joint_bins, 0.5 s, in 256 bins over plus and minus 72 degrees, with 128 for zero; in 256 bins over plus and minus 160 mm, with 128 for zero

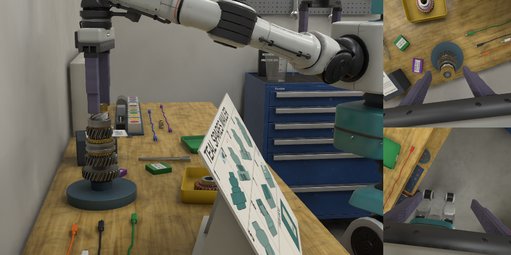R joints 136 22 -99 93 -47 97 -109, 367 -62 314, 0 0 -100, 0 -100 0, 128. L joints 23 107 -17 55 -81 105 -167, 243 740 219, 0 0 -100, -80 60 0, 81. Torso joints 306. Base. Camera -787 1156 426, 82 -52 -23, -54 -84 1

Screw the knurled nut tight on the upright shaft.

128 128 128 128 128 128 128 255 126 141 131 132 139 135 131 255 128 128 128 128
